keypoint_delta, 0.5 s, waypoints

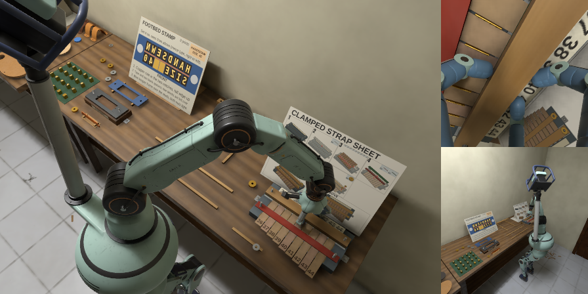R 309 1096 551, 4 100 3, 64 -5 77, 42, tips 0 -34 136, 21 16 131, -21 16 131. Base. Camera 1954, 0 79 61, 100 0 0

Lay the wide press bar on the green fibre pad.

R500498500489501487511499513t500495501i511503507m489503507 B500500500
